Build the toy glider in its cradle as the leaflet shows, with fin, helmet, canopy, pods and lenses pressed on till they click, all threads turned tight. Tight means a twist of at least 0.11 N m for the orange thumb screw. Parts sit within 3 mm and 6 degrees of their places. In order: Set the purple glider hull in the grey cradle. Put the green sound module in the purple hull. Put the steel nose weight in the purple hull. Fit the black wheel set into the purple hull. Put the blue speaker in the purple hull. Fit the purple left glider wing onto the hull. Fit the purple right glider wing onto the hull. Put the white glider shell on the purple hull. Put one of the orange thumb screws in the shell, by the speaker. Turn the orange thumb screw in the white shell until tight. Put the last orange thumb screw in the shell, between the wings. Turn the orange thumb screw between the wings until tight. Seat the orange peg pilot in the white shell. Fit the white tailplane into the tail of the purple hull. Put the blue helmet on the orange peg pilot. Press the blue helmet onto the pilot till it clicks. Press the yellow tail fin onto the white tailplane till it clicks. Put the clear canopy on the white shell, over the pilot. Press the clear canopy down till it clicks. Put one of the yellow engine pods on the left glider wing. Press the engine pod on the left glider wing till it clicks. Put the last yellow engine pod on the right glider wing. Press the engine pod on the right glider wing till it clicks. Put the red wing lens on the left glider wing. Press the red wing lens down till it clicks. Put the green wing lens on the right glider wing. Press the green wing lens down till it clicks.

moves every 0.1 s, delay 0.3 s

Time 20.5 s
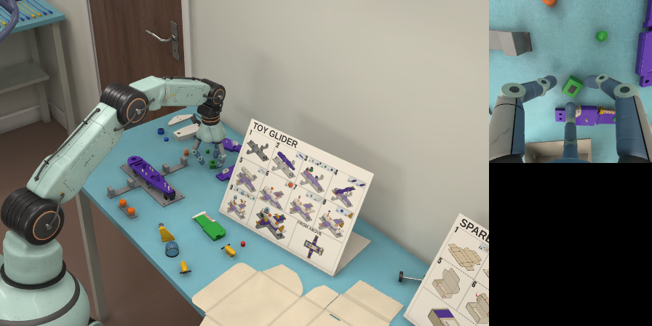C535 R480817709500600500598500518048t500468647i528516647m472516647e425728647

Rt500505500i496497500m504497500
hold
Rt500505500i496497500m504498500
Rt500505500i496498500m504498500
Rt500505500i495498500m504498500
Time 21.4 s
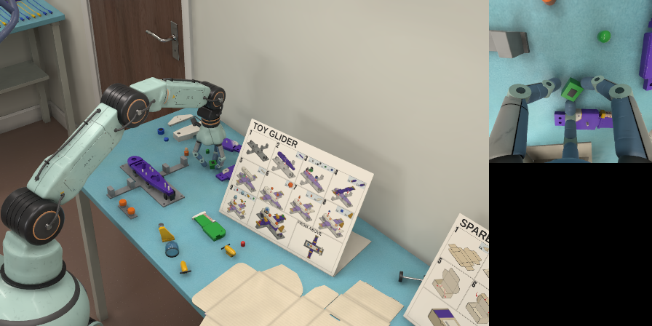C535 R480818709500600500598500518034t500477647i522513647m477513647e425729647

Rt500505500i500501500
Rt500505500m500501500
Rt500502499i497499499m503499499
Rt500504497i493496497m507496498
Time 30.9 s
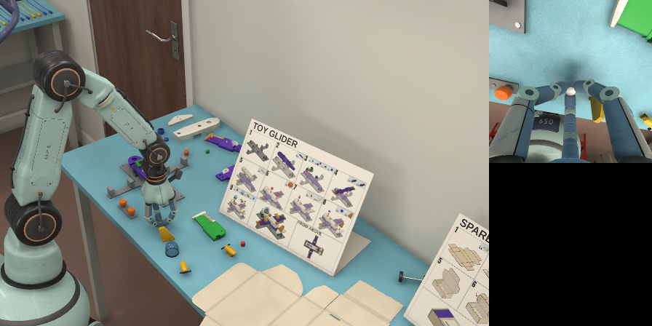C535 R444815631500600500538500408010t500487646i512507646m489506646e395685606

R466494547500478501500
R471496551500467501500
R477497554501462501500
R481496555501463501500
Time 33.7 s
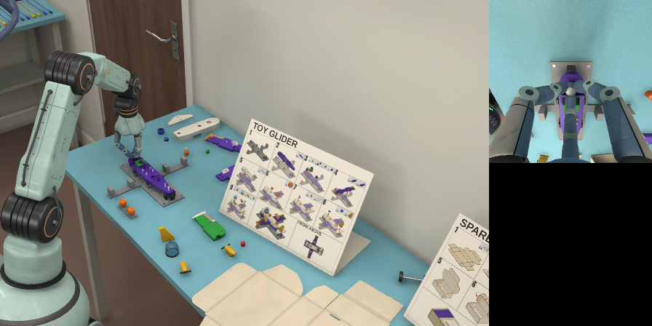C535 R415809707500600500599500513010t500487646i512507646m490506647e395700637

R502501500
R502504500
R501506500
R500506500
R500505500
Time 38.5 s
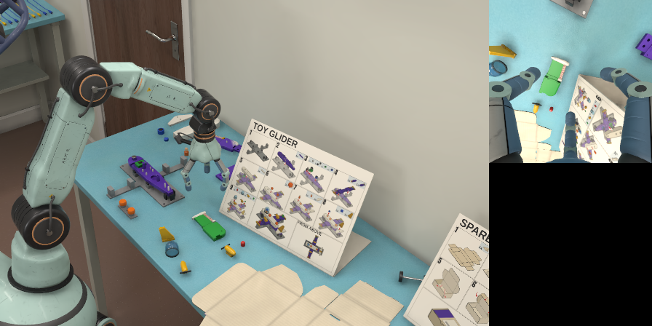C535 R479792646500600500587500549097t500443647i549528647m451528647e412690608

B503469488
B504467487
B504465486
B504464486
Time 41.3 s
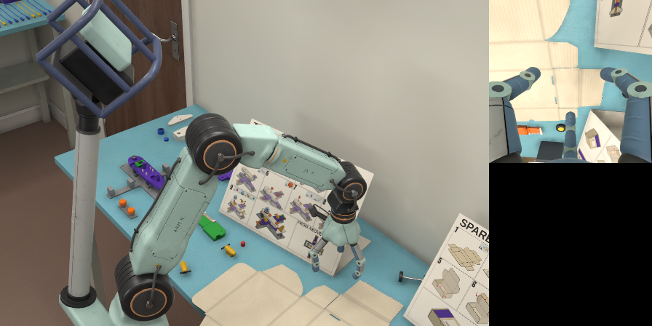C535 R564792561500600500597500525097t500443647i549528647m451528647e490690541

hold
hold
hold
R507502503
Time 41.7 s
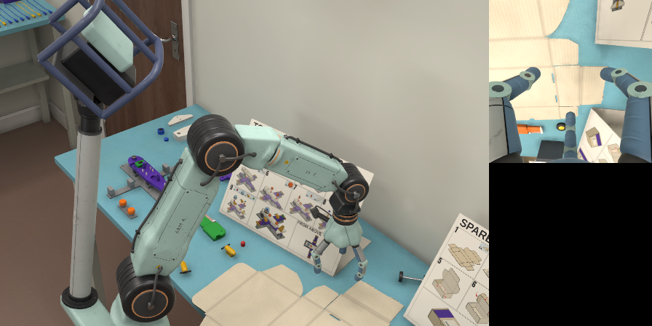C535 R565792560500600500597500525097t500443647i549528647m451528647e490690540

R516504506
R527508510
R535510513
R543513516
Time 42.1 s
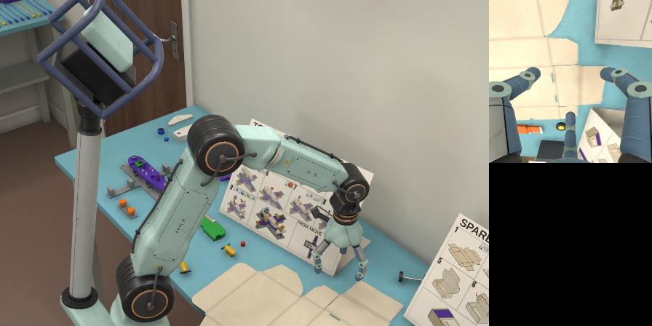C535 R566792560500600500597500525097t500443647i549528647m451528647e491691540

R547514517
R548514517502500499500
R549514518504500499500
R549514517505499498500
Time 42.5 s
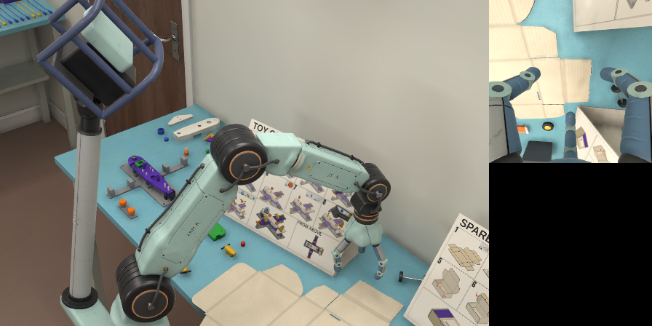C535 R578795565500600500597500525097t500443647i549528647m451528647e505700544

R547514516506499497500
R543514515506500497500
R536513514504500498500
R525512510502500499500
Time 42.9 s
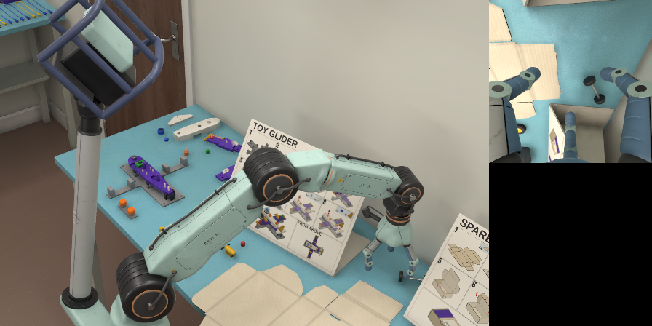C535 R599801572500600503597500525097t500443647i549528647m451528647e522718548

R515511506
R507506503
hold
hold
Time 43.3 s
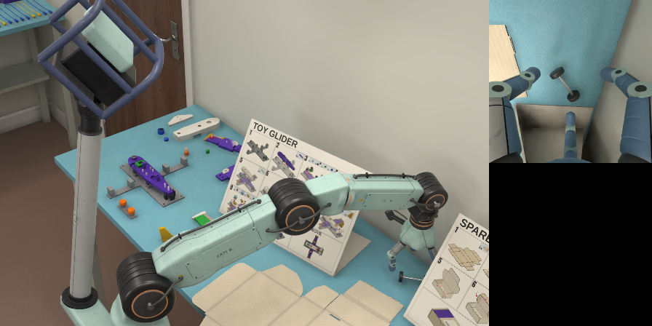C535 R618808579502600509597496526097t500443647i549528647m451528647e533739549

hold
R500506502
R500513504500499500500
R500516504
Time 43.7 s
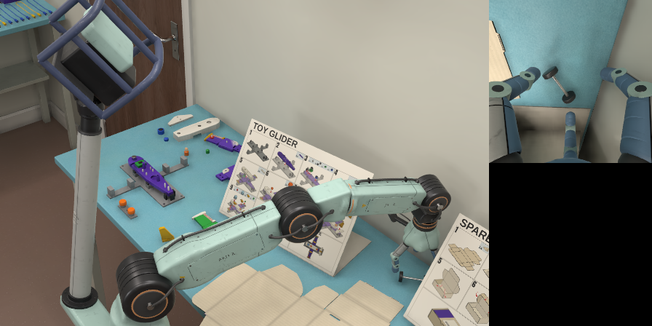C535 R619809580502599510597495526097t500443647i549528647m451528647e535743549

R500513502
R500507500
hold
hold
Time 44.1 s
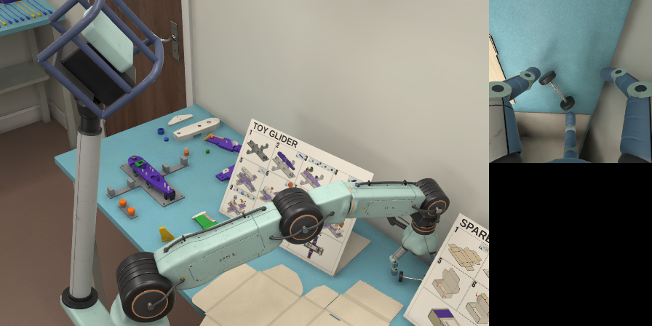C535 R619813581502599510596495526097t500443647i549528647m451528647e535745550

R500500500t500506500i495497500m505497500
Rt500513500i490494500m510494500
Ri490494500m511494500
Rt500510499i490494500m510494500
Rt500501499i499499500m502497500
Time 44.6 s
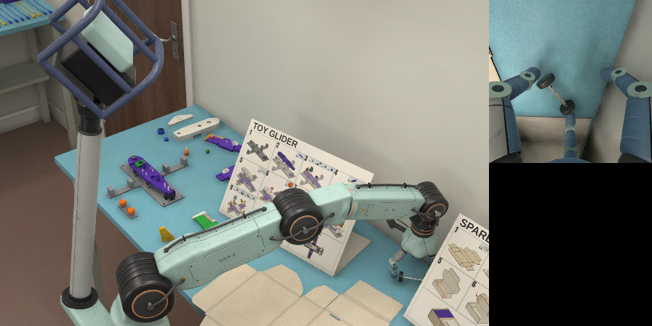C535 R619816581502599510596495526095t500445647i548528647m452528647e535745550

Rt500504499i497498499m505494499
Rt500505499i497499499m506493499
Rt500508499i495497499m507492499
hold
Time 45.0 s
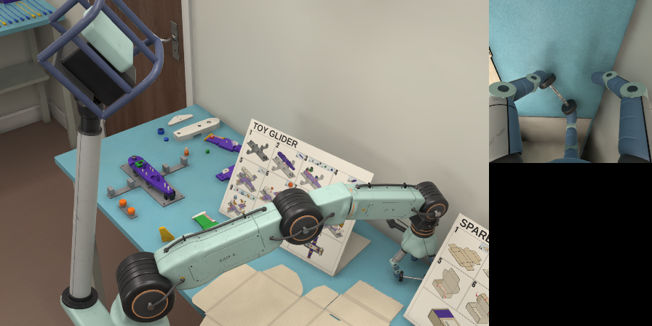C535 R619816581502599510596495526076t500453647i537521647m459526647e535745550

hold
hold
R500491499
R498482498
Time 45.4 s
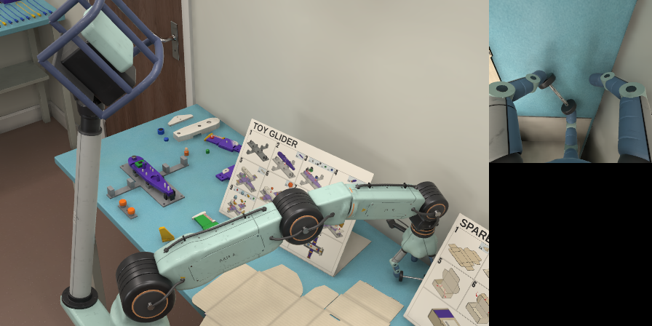C535 R619816581502599510596495526074t500453647i534520646m459525647e535745550

R490473496
R479468495500499500500
R465470493499498500500m506491499
R453476492498498500500
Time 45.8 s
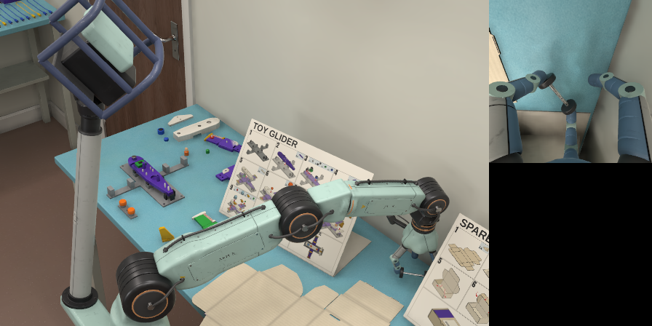C535 R619811580502599510596495526073t500453647i533519646m459525647e535743550

R447480492498498501500
R445483492498498501500
R444484492498497501500
R445483492498497501500
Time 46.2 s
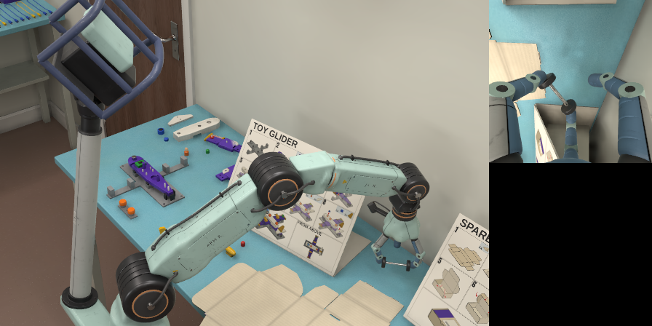C535 R605800578503600509596495528073t500453647i533519646m459525647e522719548

R445483492498498501500
R445484492498498502500
R444484493498497502500
R445485495498496501500
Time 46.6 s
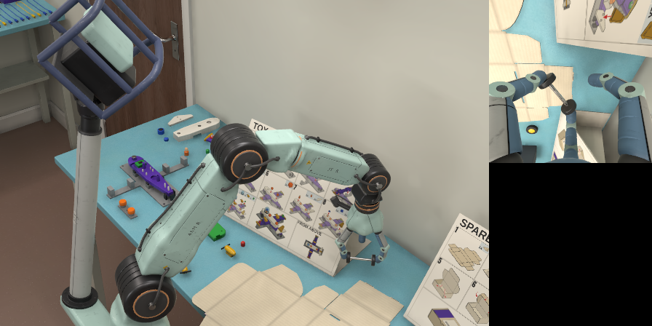C535 R578792574503600507594495532073t500453647i533519646m459525647e503699545

R444488502498493501500
R445491510498490501500
R448497521498486501500
R453503530498482502500
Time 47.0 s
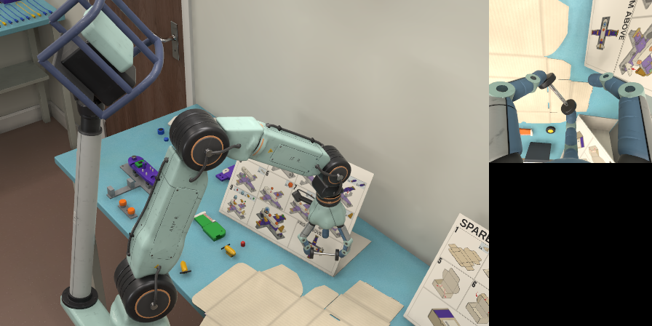C535 R553785572502600504593496537073t500453647i533519646m459525647e482687540

R459509539498479502500
R464512544499478501500
R465514546499478501500
R465513545499479501500
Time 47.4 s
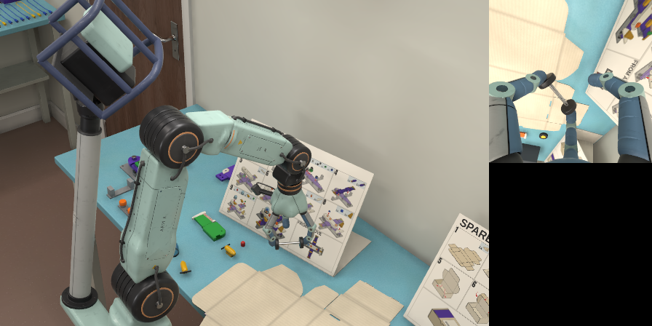C535 R531785582501600502582498558073t500453647i533519646m459525647e469682535

R463513544500482501500
R460512542500485501500
R457511539500488501500
R454510537501491501500
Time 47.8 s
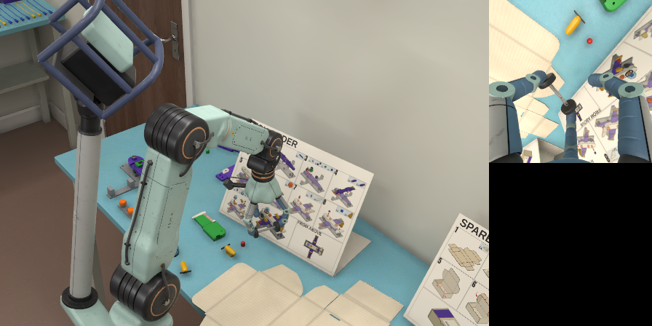C535 R516790601501600500559500580073t500453647i533519646m459525647e471683540

R452509534501494501500
R451509532
R455507528500498500500
R459506524
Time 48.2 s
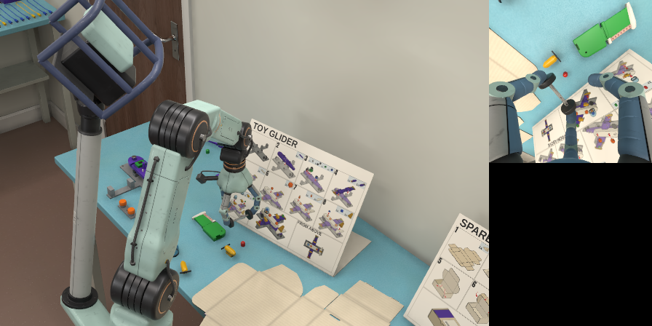C535 R497795617500600500546500589073t500453647i533519646m459525647e472685548

R469505519
R480503513501500501500
R490502506
hold
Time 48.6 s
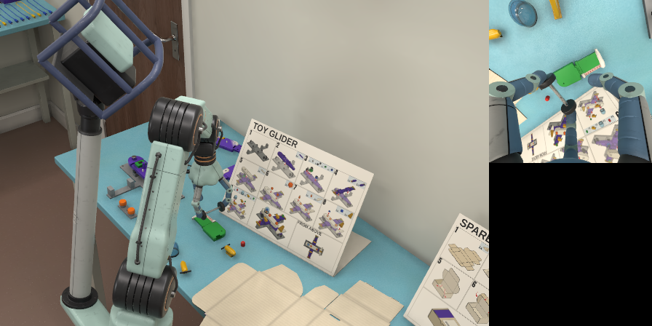C535 R478798628501600499543500590073t500453647i533519646m459525647e469688556

hold
hold
B500501500
B500503500
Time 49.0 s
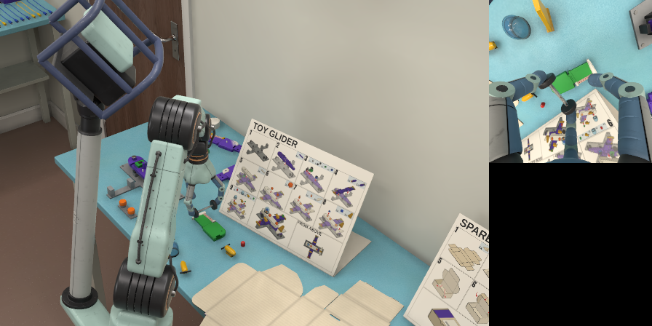C535 R474799631500600500543500590073t500453647i533519646m459525647e468689559

B500506500
B500510500
B500514500
B501517501
B501519501
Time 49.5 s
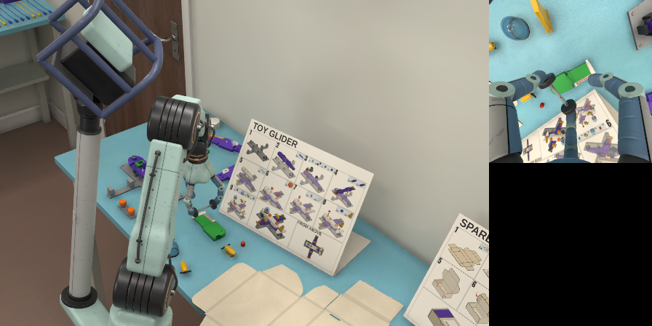C535 R474799631500600500543500590073t500453647i533519646m459525647e468689559

B500522501
B500525500
B501528500
R500500501 B501530501
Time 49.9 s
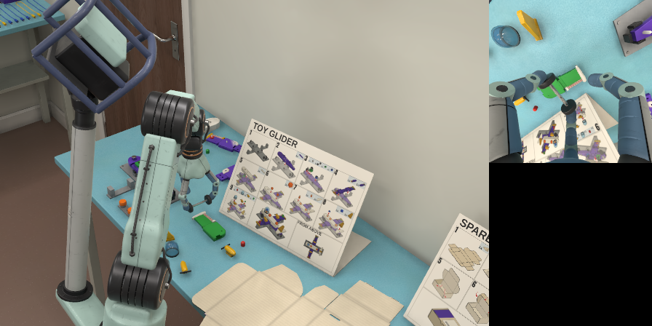C535 R469799637500600500543500590073t500453647i533519646m459525647e463689565

B501532501
B501534501
B501535501
B500536501
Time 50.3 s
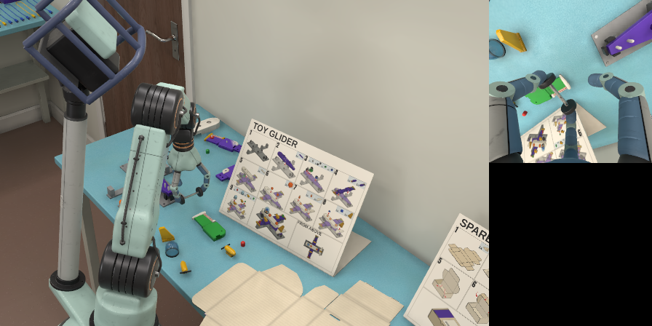C535 R462799647500600500543500590073t500453647i533519646m459525647e456689575

B500537501
B501539501
B501539501
B501539501
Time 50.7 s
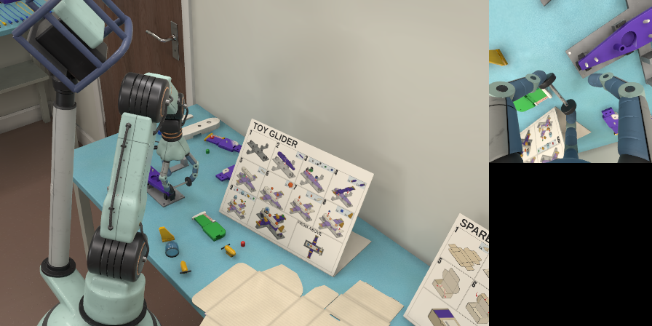C535 R454799658500600500543500590073t500453647i533519646m459525647e447689588

B501538501
B501537501
B501537501
B501536501
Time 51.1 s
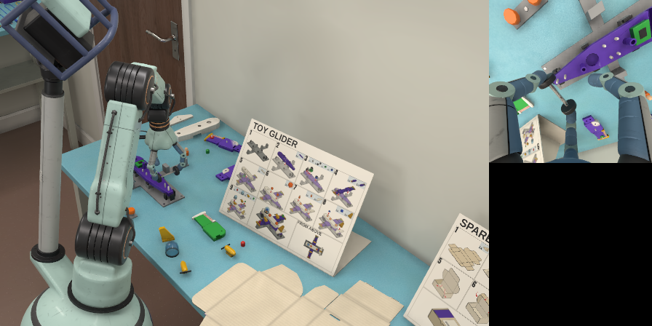C535 R443799674500600500542500591073t500453647i533519646m459525647e437689602

B501535501
B501534501
B500531501
B500529501
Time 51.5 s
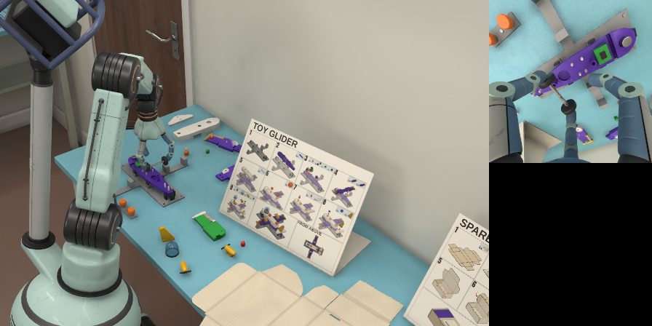C535 R433799687500600500542500591073t500453647i533519646m459525647e428689615

B501526501
B501524500
B501521500
B500518500
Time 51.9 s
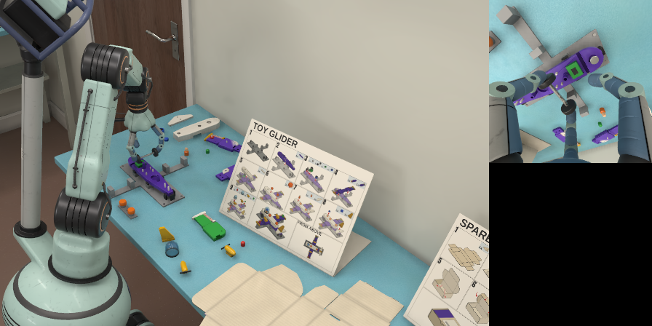C535 R425799697500600500542500591073t500453647i533519646m459525647e419689626

B500515501
B500512501
B500508500
B500505500
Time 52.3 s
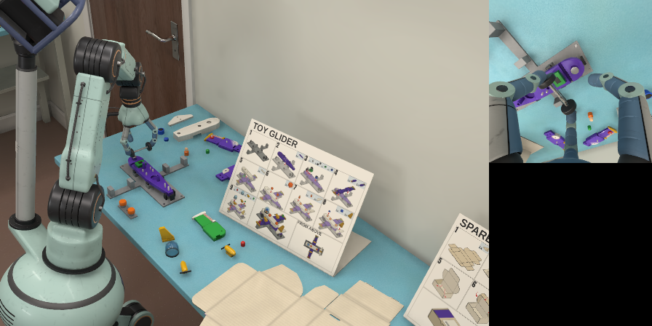C535 R419799706500600500542500591073t500453647i533519646m459525647e414689634

hold
hold
hold
R500506499
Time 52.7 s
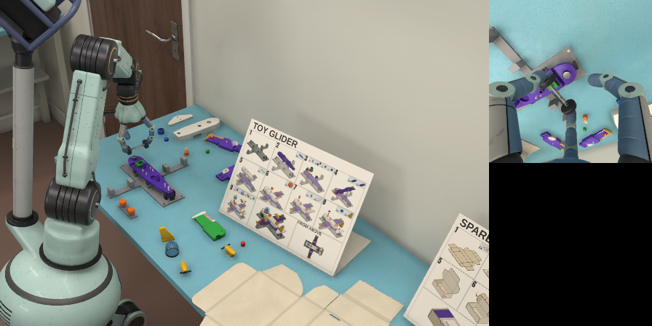C535 R416799709500600500542500591073t500453647i533519646m459525647e411689637

R500513498
R500520497
R499524496
R499520497
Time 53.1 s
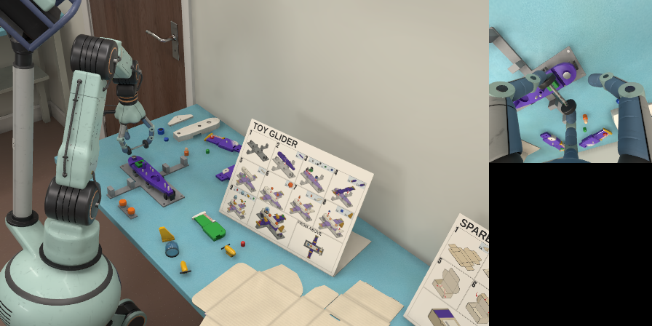C535 R416799709500600500542500591073t500453647i533519646m459525647e412689638

R500514497
R500507498
R500502500
hold
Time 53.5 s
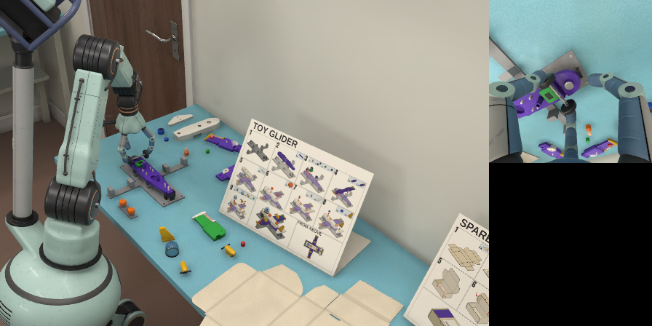C535 R416808708500600500541500591073t500453647i533519646m459525647e412691641

hold
R500501500
R499502501
R499504501
R500506500
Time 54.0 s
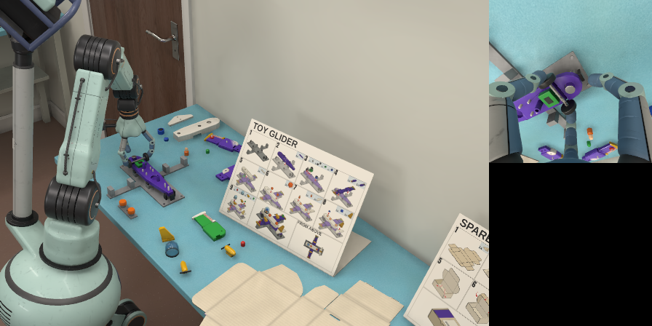C535 R416810708500600500542500591073t500453647i533519646m459525647e412691642

R500506500
R500505500
R500503500
hold
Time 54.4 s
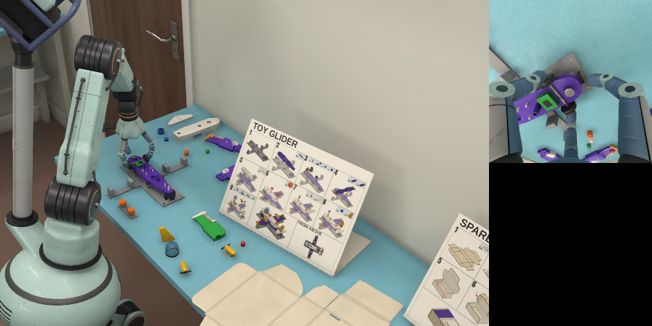C535 R416812708500600500542500591073t500453647i533519646m459525647e412692643

hold
Rt500504500m503495500
Rt500499500m500500501
Rt500498500i502501500m498501500
Rt500496500i504502500m497502500
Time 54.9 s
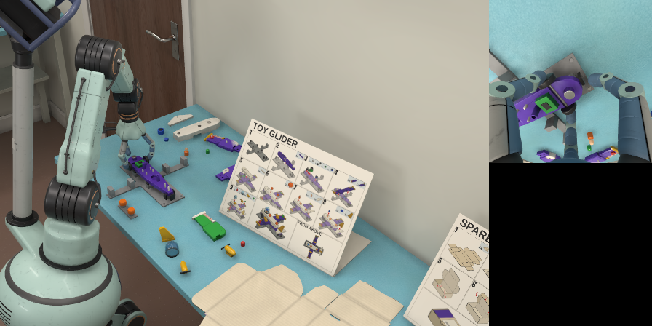C535 R416813708500600500542500591073t500453647i533519646m459525647e413692644

Rt500491500i514508501m492504500
Rt500493500m493503500
Rt500498499i510506500m497500499
Rt500501500
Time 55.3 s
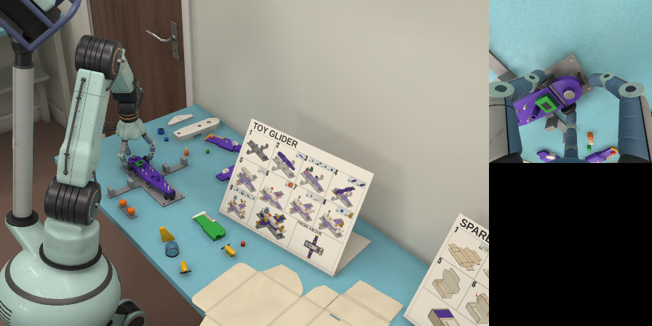C535 R416813708500600500542500591077t500450647i534519646m457527647e413692644

R500496500
R500488500
R502482508500498500500
R507480522500494500500
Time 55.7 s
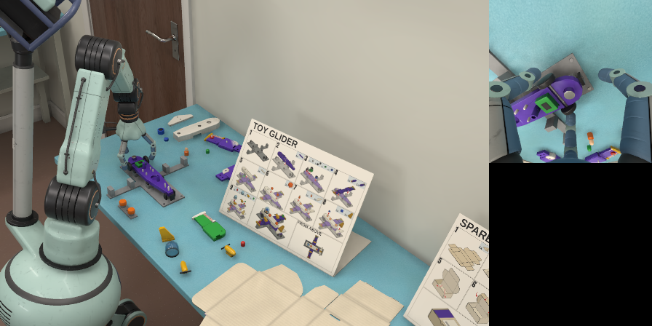C535 R416813708500600500542500591094t500444646i546527647m452529647e413692644

R512485536500490500500
R515493546500487500500
R514498544500487500500t500512500i489494500m511494500
R511500533500490500500
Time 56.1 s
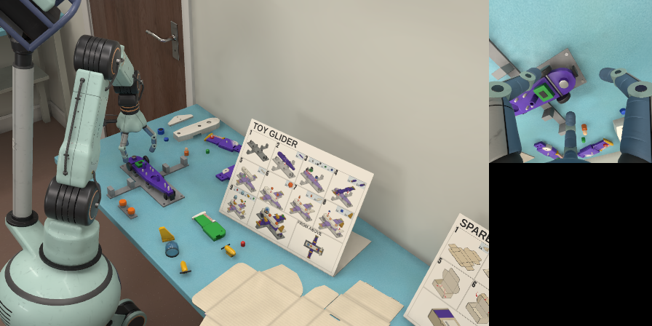C535 R416808710500600500539500592094t500445647i548527646m452528646e412692643

R508500524501493500500t500511500i489494500m511494500
R507500521501494500500t500512500i490494500m510494500
R506501521500494500500t500512500i490494500m510494500
R506501522500494500500t500513500i490494500m510494500
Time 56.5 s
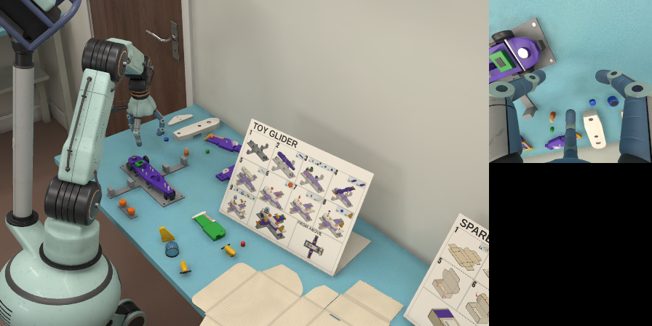C535 R423805730500600499521501598077t500454647i540523646m460524646e414700655

R507501521501494500500t500506500i491495500m509494500
R507501521501494499500t500506500i496498500m504497500
R507500521500494499500i496498500m504498500
R506501521500494500500t500504499i496498499m503498499
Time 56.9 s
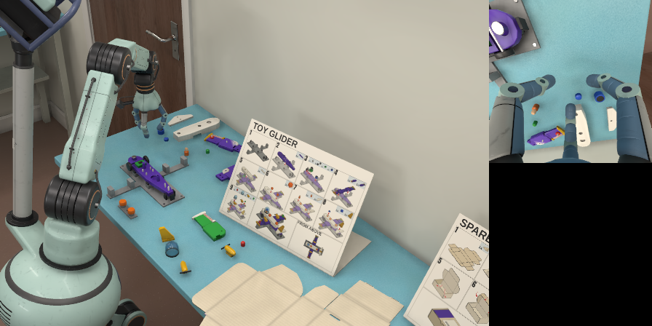C535 R426805739499600499511501599050t500468647i529517647m471517646e415706662

R506502520500494500500t500501500i498499500m502499500
R506504518500495500500
R505506516501496500500
R505507515501496500500
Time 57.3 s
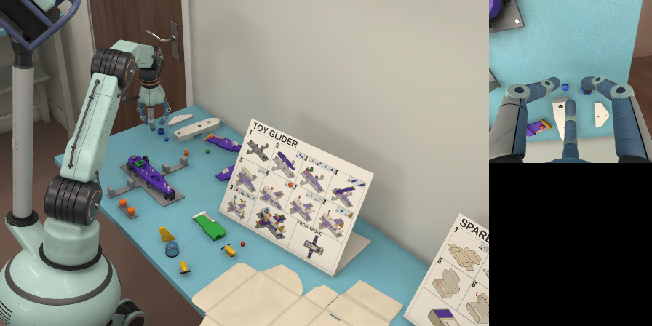C535 R429805747500600500503500600038t500474647i524514647m476514646e416713668

R505507513500496500500
R504507511500496500500
R502507508
R501506504
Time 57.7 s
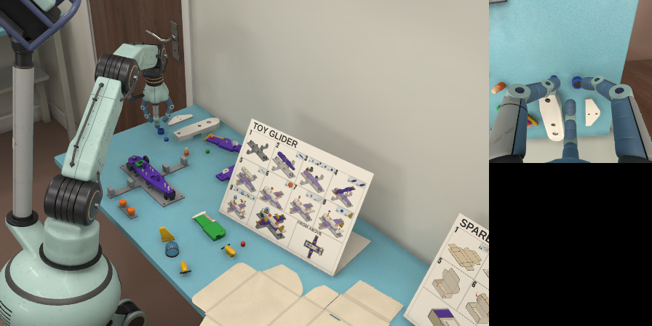C535 R431807756500600500495500600036t500474647i522513646m478513646e417720674

R501507502
R501507502501499500500
R501505502
hold
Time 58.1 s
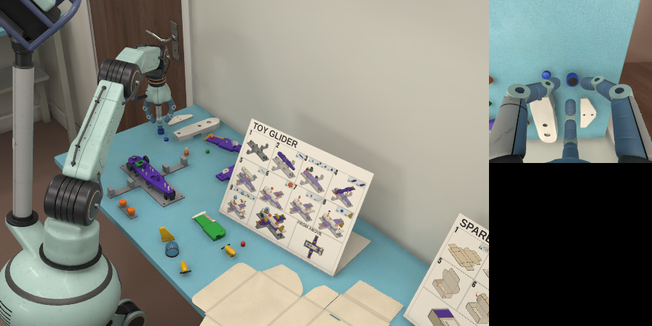C535 R433810759500600500491500600036t500474647i522513646m478513646e417725677

hold
hold
R499506500
R498513500
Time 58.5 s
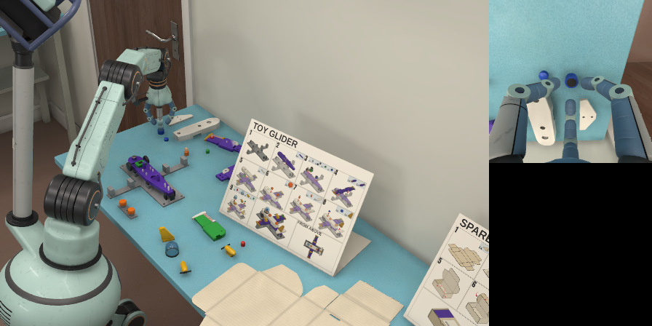C535 R433812760500600500490500600036t500474647i522513646m478513646e418726678

R499515500
R500513500
R500507500
hold
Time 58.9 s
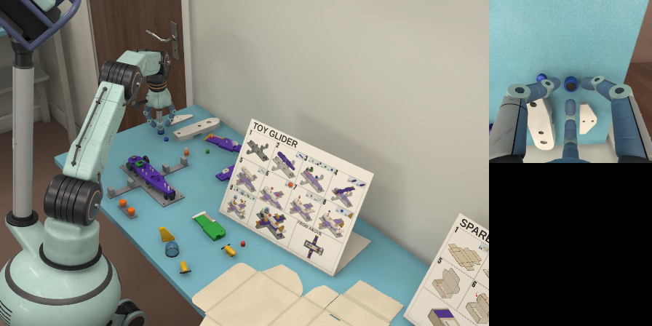C535 R432816760500600500490500600036t500474647i522513646m478513646e418727678

hold
R500500500t500506500i496497500m504498500
hold
Rt500506500i496497500m504498500
Rt500506500i496498500m504498500
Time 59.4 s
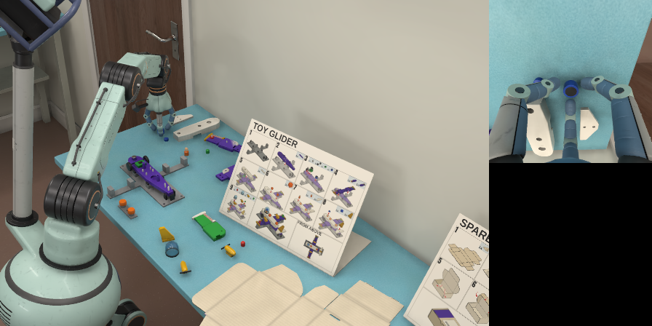C535 R432818760500600500490500600035t500474647i522513647m478513646e418728679

Rt500506500i496498500m504498500
Rt500506500i496498500m504498500
Rt500502499i498499499m501499499
Rt500504497i494496497m505496497
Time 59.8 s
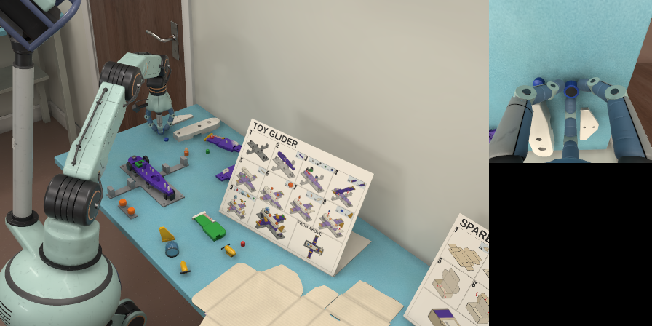C535 R432818760500600500490500600024t500482647i518510647m482511646e418728679

Rt500508496i490494495m509494495
Rt500509495i489493494m511493494
Rt500509496m511494495
hold
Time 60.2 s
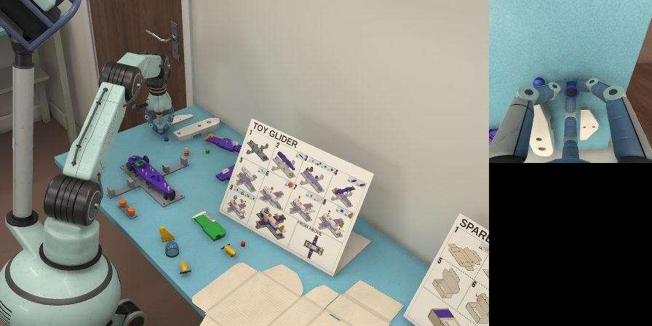C535 R432818760500600500490500600020t500484647i516509647m483510646e418728679

hold
R500491497500498500500
R500482492500495500500
R501478477500487500500
